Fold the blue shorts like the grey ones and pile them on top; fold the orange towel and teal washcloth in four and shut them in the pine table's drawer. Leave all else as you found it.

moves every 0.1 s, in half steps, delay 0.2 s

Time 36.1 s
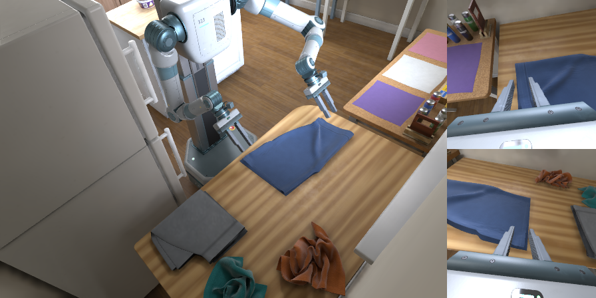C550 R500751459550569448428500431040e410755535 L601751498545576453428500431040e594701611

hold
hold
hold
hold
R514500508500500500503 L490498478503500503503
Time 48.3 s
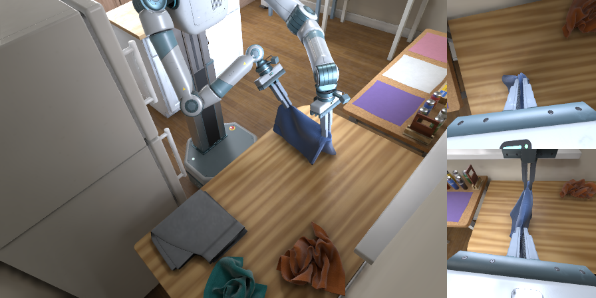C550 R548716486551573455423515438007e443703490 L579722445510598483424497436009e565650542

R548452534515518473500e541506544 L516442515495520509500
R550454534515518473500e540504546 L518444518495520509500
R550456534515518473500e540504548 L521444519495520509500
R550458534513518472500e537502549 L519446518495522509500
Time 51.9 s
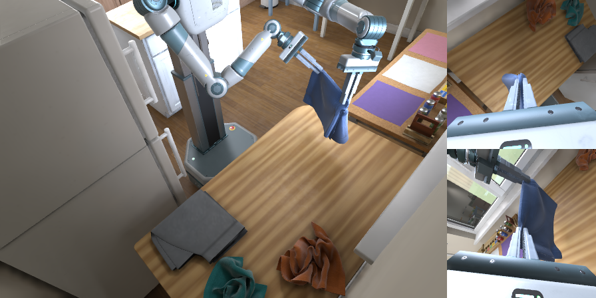C550 R581691506570551449435575486007e467702515 L592692455481595476405476479009e582638553

hold
hold
hold
hold
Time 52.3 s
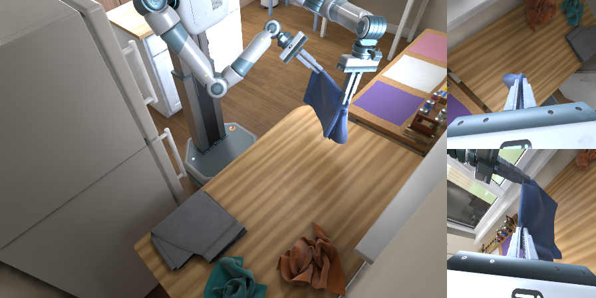C550 R581691506570551449435575486007e467702515 L592692455481595476405476479009e582638553

hold
hold
hold
hold
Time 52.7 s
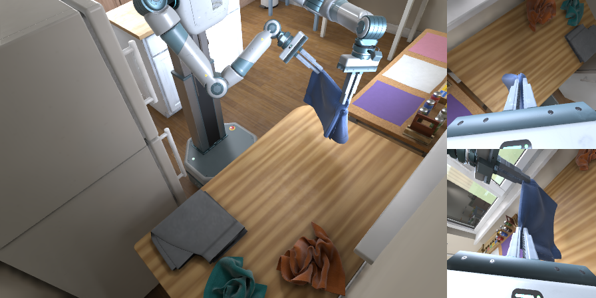C550 R581691506570551449435575486007e467702515 L592692455481595476405476479009e582638553

hold
hold
hold
hold
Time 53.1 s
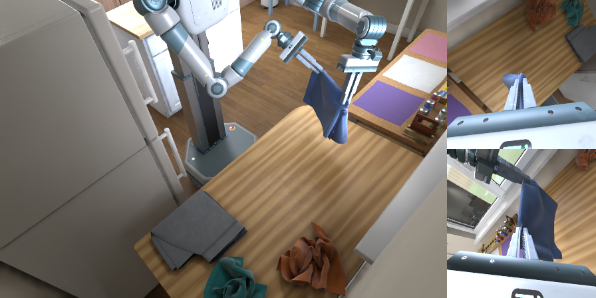C550 R581691506570551449435575486007e467702515 L592692455481595476405476479009e582638553

hold
hold
hold
hold
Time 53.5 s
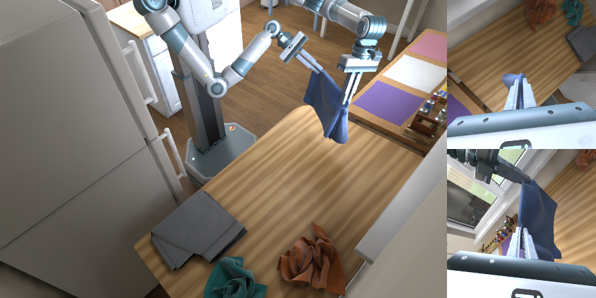C550 R581691506570551449435575486007e467702515 L592692455481595476405476479009e582638553

hold
hold
hold
hold
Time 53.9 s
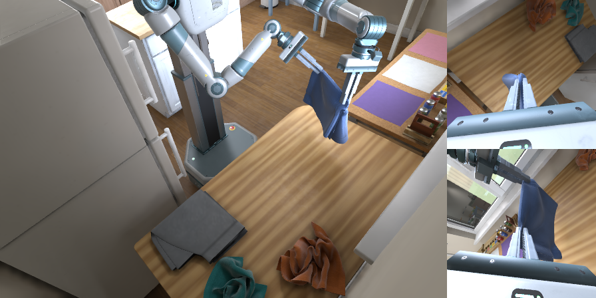C550 R581691506570551449435575486007e467702515 L592692455481595476405476479009e582638553

hold
hold
hold
hold
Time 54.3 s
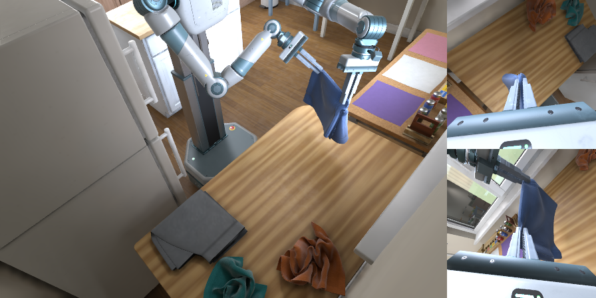C550 R581691506570551449435575486007e467702515 L592692455481595476405476479009e582638553

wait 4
R502498501499500496500 L502498499498498501500
R509498499501500490500 L511498497496494501500
R518500495501502484500 L525500495494492500500
R528500492500502479500 L533500493492488500500
R532502491501504475500 L538500493491488501500
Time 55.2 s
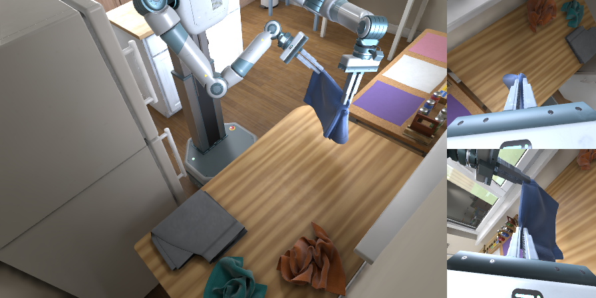C550 R582691506571549449437577486007e466702515 L594692455481595474406475477009e582638553

R533500489502504473500 L540500491491486501500
R532502491502504473500 L540500491491486501500
R533500489500502473500 L541500489490486499500
R533500489500502473500e496500499 L540500491490486499500
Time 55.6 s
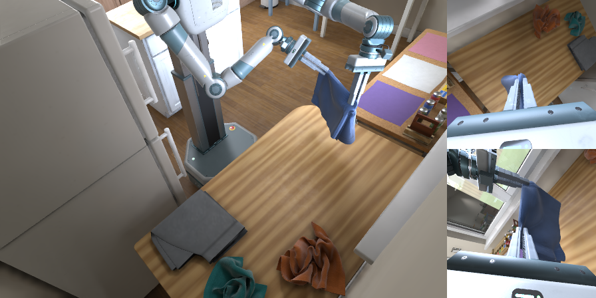C550 R588692504576539448447584488007e465703516 L601693453482593469408473472009e583638554

R531500488500502473500e499500498 L538500491490486499500
R526498491501502477500e502498501 L533500493491488501500
R521498494501502482500e502500501 L525498495492490500500
L514498496
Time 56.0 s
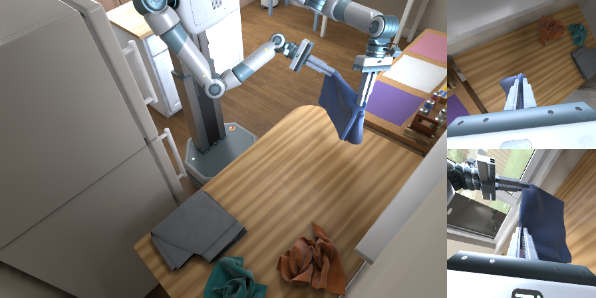C550 R595693502580527446461591489007e464704517 L608694451485591462411471466009e583638554

hold
hold
hold
L496496501
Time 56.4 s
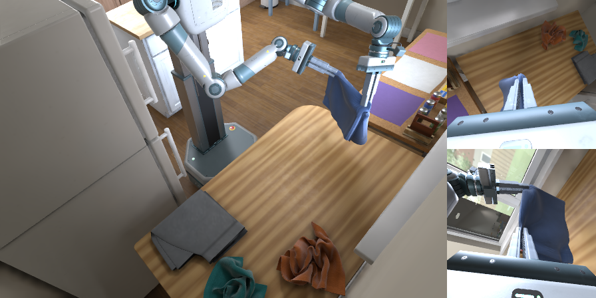C550 R596693501581524446465593489007e464704517 L611694451486591460411471464009e583638555

hold
hold
hold
hold
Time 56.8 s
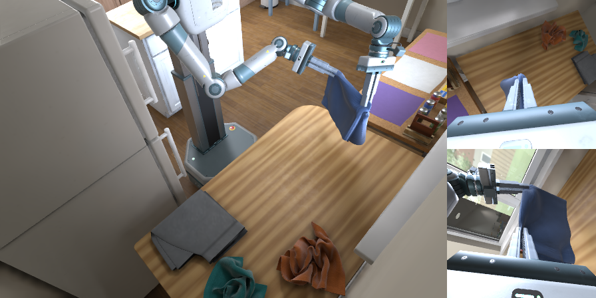C550 R596693501581524446465593489007e464704517 L611694451486591460411471464009e583638555

hold
hold
hold
hold
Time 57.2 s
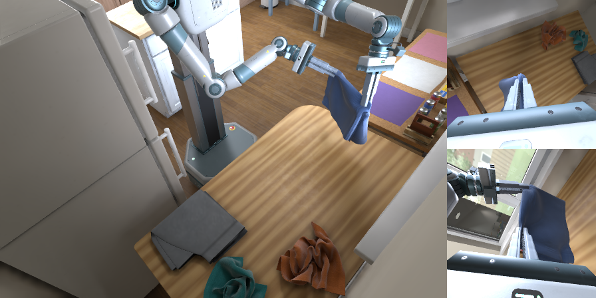C550 R596693501581524446465593489007e464704517 L611694451486591460411471464009e583638555

Re504494487
Re508488467
Re511480449 L496496501
Re511480449
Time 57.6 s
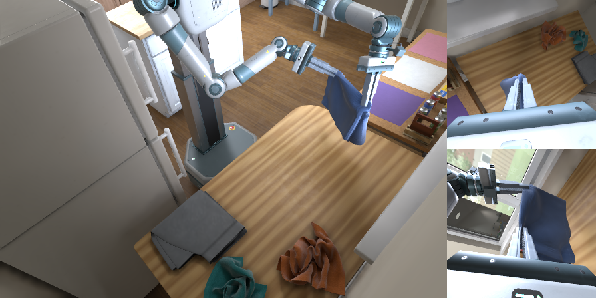C550 R596693501581524446465593489007e464703515 L611694451486591460411471464009e583638555

hold
hold
hold
hold
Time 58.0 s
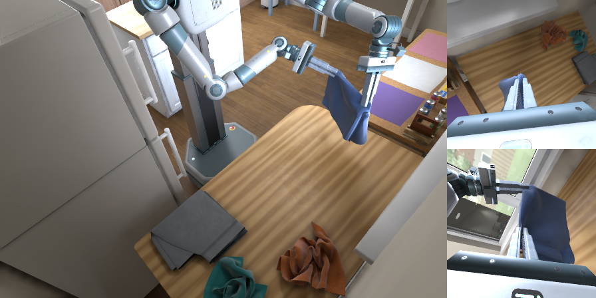C550 R596693501580524446465593489007e465701510 L611694451486591460411471464009e583638555

B501500498
B503502492
B507504483
B511505473
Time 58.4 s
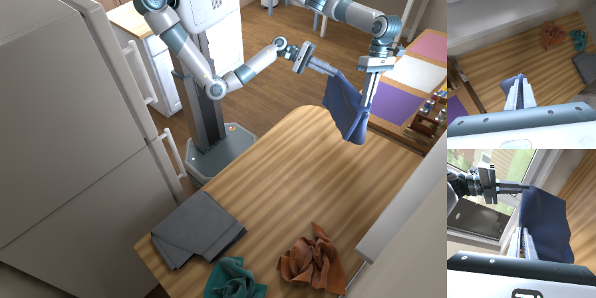C550 R596692500580524445465593489007e465701509 L610694450486591460411471465009e583638555

B515506464
B518508456
L494496498500500500500 B521509448
L496496501 B524510441
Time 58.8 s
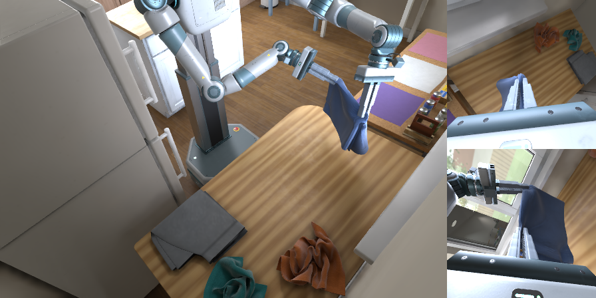C550 R593693485575524438464593492007e464701506 L603694434482591462408470473009e585638542

B526511435
B528512429
B530513425
B532513422
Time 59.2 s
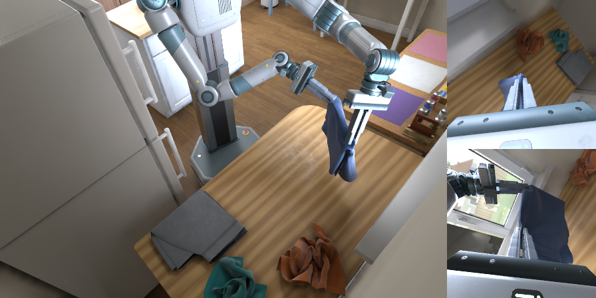C550 R580693451560524424464593500007e457701498 L578694398474591466405470493009e583637506

B533513420
B534513418
B533514418
B533514419
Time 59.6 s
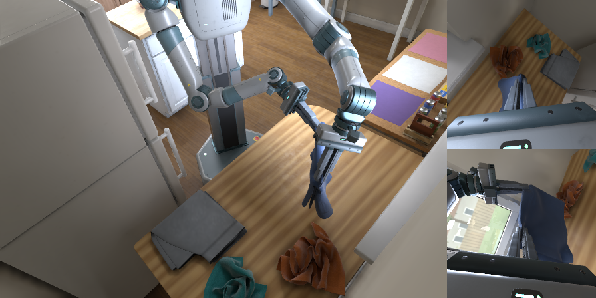C550 R556693416541524412465593509007e449701491 L542694365467591474406470516009e573637468

B532513422
B531512425
B528512429
B526511434
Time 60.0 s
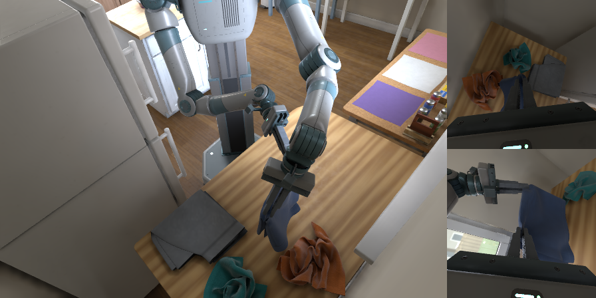C550 R526693388519524405468593517007e439701486 L500694342462591482412470537008e554638435

B524510440
B522509447
B518508455
B514507463
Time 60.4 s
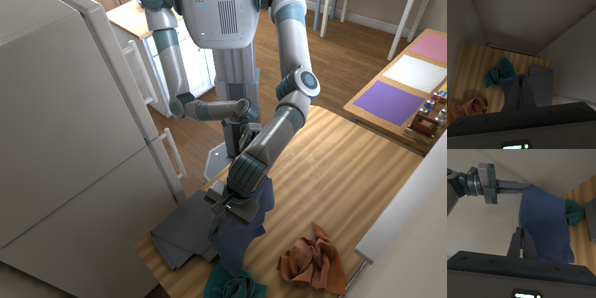C550 R498693372501524403471593522007e430701485 L464694331459591489420471553007e535638413

B511506472
B508504481
B504502490
hold
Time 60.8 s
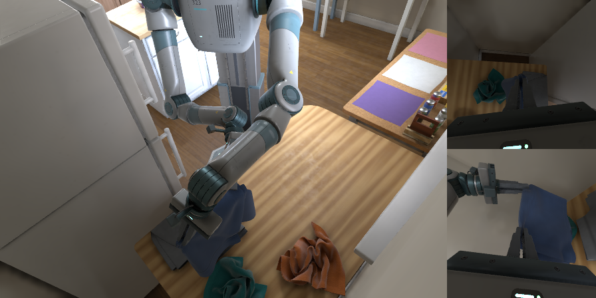C550 R483693366492524403474593525007e427701484 L447694329459591493425471560007e524638404

hold
hold
hold
hold
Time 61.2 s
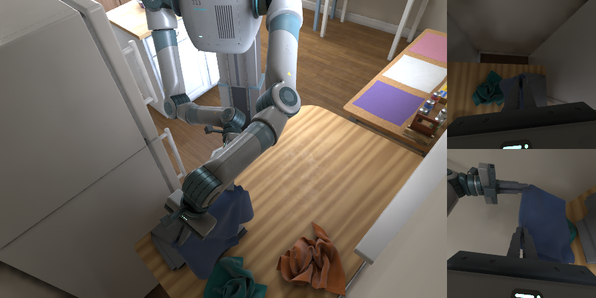C550 R483692366492524403474593525007e426701484 L446694329458591493426470560007e523638403

L499498504
hold
hold
hold
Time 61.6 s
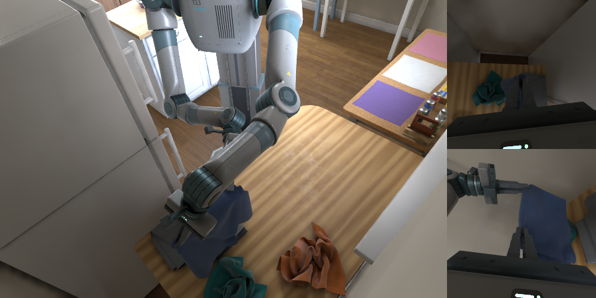C550 R483693366492524403474593525007e426701484 L445694329458591493426470560007e523638403

hold
hold
hold
hold
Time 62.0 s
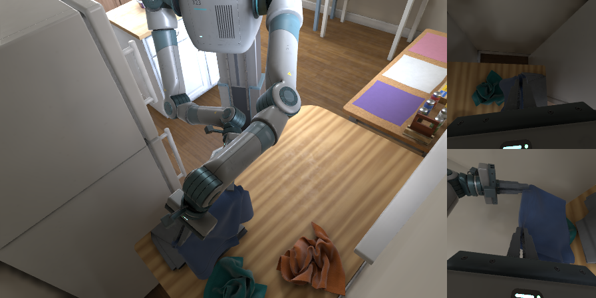C550 R483693366492524403474593525007e426701484 L446694329458591493426470560007e523638403

hold
hold
hold
hold
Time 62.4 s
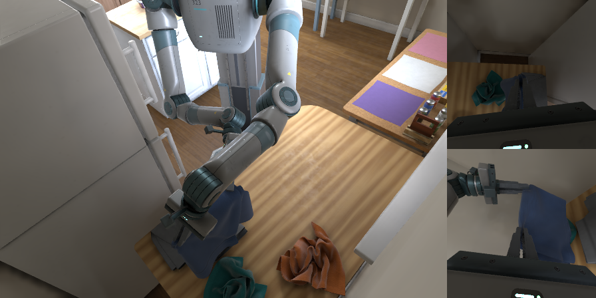C550 R483693366492524403474593525007e426701484 L446694329458591493426470560007e523638403

hold
hold
hold
R499498504
R499506504e499508498 L499506504e487504500
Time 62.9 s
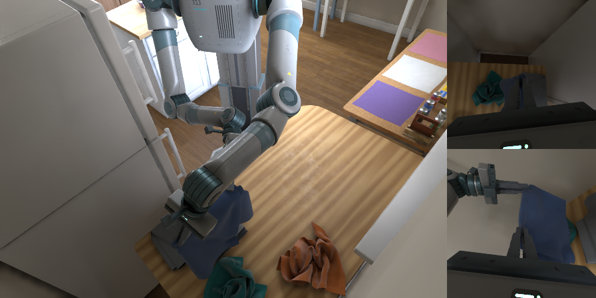C550 R483693366492524403474593525007e426701484 L446694329458591493426470560007e523638403

R499522504e499522498 L499520504e487518500
R499540504e501538498 L499540504e487536500
R499556504e500550500 L499556504e487548502
R499558504e500554500 L499560504e487552502
